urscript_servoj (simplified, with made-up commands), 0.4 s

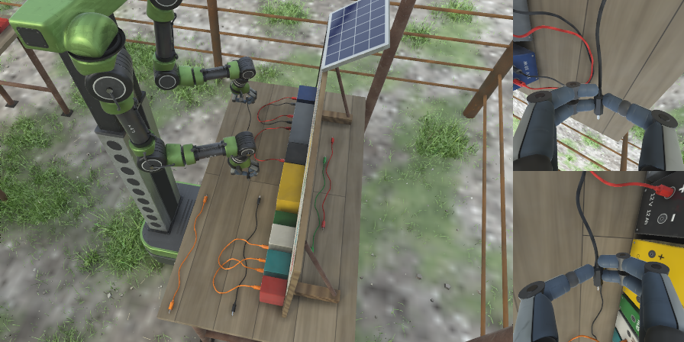R joints -23 -2 94 8 -110 11, 423 -62 941, 32 15 -93, 92 18 35, 6, tips 0 -14 127, 12 8 130, -12 10 131. L joints 25 -16 107 -10 -110 -13, 329 352 944, 30 15 -94, -93 -17 -32, 6, tips 0 13 127, 12 -9 130, -12 -11 130. Torso joints 838. Base. Camera 616 -902 2248, -11 55 -83, 98 20 0
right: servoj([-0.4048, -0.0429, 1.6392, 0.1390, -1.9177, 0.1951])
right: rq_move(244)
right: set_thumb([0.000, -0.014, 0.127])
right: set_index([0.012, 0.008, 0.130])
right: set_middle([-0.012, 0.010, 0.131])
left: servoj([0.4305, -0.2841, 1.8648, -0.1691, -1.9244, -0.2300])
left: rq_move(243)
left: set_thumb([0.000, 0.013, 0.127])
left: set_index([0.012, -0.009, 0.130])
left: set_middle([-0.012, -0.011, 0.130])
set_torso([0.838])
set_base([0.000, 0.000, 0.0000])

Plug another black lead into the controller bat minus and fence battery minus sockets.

right: servoj([-0.4020, -0.0452, 1.6423, 0.1388, -1.9179, 0.1916])
right: rq_move(255)
right: set_thumb([0.000, -0.007, 0.124])
right: set_index([0.012, 0.001, 0.126])
right: set_middle([-0.012, 0.002, 0.126])
left: servoj([0.4284, -0.2870, 1.8689, -0.1689, -1.9250, -0.2273])
left: rq_move(255)
left: set_thumb([0.000, 0.006, 0.123])
left: set_index([0.012, -0.002, 0.126])
left: set_middle([-0.012, -0.002, 0.126])
set_base([0.000, 0.002, 0.0004])
